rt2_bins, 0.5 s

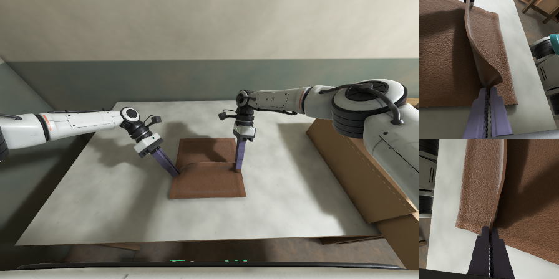R 441 -115 838, -57 7 -82, 82 2 -57, 3. L 412 137 837, -46 -58 -67, -82 -1 58, 6. Base. Head 0 49. Camera 148 0 1331, 66 0 -75, 0 -100 0

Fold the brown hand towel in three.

0 128 128 127 128 129 128 219 128 128 128 128 128 128 238 128 128 128 128 128
